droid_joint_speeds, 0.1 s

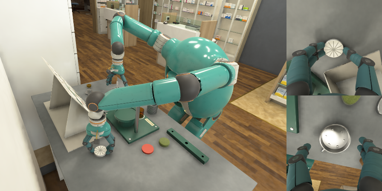R joints 133 82 -109 130 -81 68 -46, 406 -218 71, 1 1 -100, 43 -90 -1, 125, tips 0 -72 146, 12 71 147, -12 70 147. L joints 119 45 -103 60 -69 72 11, 647 159 16, 0 0 -100, 90 -43 0, 45, tips 0 31 146, 12 -31 146, -12 -31 146. Torso joints 377. Base. Camera 787 655 590, -47 -71 -52, -86 51 8

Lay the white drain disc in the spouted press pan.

[0.00, 0.00, 0.00, 0.00, 0.00, 0.00, 0.00, 0.01, 0.000, 0.000, 0.000, 0.000, 0.000, 0.000, 0.000, 0.000, 0.000, 0.00, 0.00, 0.00, 0.00, 0.00, 0.00, 0.00, 0.76, 0.000, 0.000, 0.000, 0.000, 0.000, 0.000, 0.000, 0.000, 0.000, 0.000, 0.000, 0.000, 0.00]
